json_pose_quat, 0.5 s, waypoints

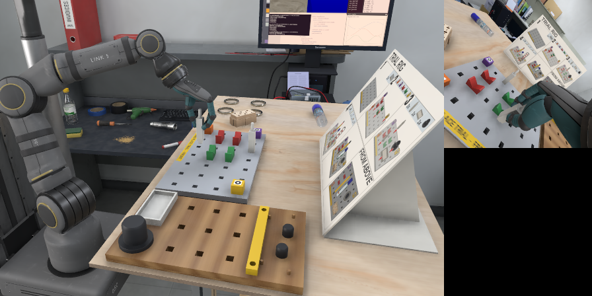R 337 190 102, 0 -1 -100, 100 0 0, 11, tips 13 27 104, 18 50 105, 4 50 105. Base. Camera 576 -590 438, -21 87 -44, 97 23 -1
{"arm": {"position": [0.337, 0.190, 0.102], "rotation": [0.002, 0.707, 0.707, -0.001], "gripper": 0.011, "thumb": [0.013, 0.027, 0.104], "index": [0.018, 0.050, 0.105], "middle": [0.004, 0.050, 0.105]}, "base": [0.000, 0.000, 0.000]}

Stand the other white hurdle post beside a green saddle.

{"arm": {"position": [0.316, 0.236, 0.073], "rotation": [0.000, 0.706, 0.708, -0.001], "gripper": 0.000, "thumb": [0.014, 0.041, 0.100], "index": [0.018, 0.042, 0.102], "middle": [0.003, 0.045, 0.103]}}
